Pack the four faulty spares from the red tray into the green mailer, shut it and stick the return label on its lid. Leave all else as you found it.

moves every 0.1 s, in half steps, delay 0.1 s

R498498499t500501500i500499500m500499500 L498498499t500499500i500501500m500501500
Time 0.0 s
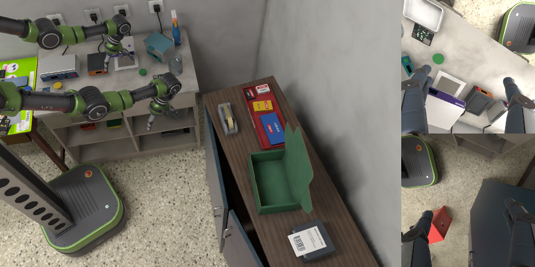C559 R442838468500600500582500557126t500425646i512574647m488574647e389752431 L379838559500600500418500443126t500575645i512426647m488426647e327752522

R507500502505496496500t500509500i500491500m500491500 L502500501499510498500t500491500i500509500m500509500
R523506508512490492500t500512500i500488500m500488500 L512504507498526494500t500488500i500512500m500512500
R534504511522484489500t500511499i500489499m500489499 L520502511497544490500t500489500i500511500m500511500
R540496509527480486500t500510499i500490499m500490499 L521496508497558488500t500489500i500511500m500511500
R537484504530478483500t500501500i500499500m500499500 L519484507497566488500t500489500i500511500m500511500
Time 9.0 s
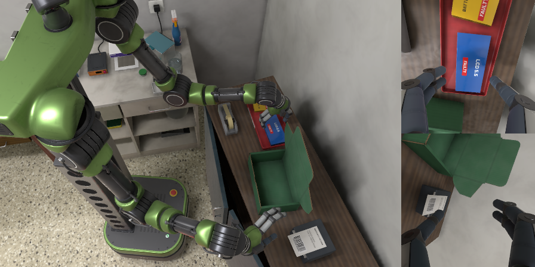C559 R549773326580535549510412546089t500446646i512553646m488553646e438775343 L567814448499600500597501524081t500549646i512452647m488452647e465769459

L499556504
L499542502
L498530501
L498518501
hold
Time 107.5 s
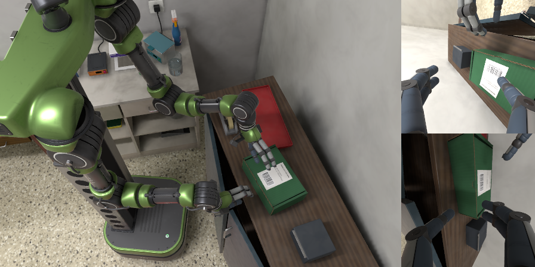C559 R527803359577555533550417524050t500466645i512533647m488533647e410779357 L544779386542558430477581553108t500564645i512438647m488439647e456772450

L480480523
hold
R498498499500502500500
hold
hold
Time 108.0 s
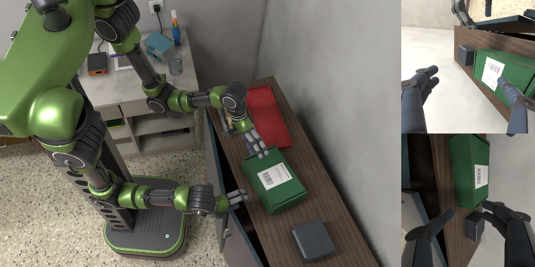C559 R524799355577555532550417524050t500466645i512533647m488533647e409779358 L540775392545553428481585550108t500564645i512438647m488439647e450774454

hold
hold
hold
hold
hold
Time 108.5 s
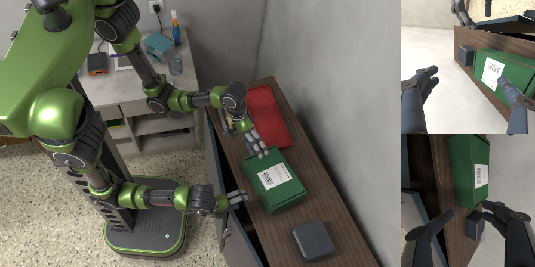C559 R524799355577555531550417524050t500466645i512533647m488533647e409779358 L540775392545553428481585550108t500564645i512438647m488439647e450774454

hold
hold
L496498501
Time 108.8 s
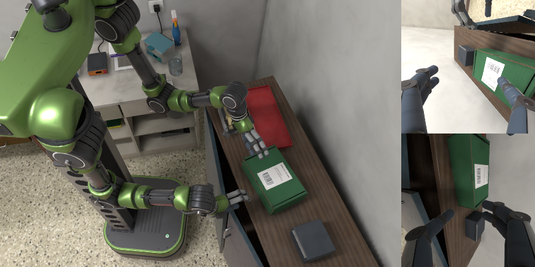C559 R524799355577555531550417524050t500466645i512533647m488533647e409779358 L540775391545553428481585550108t500564645i512438647m488439647e450774454

done
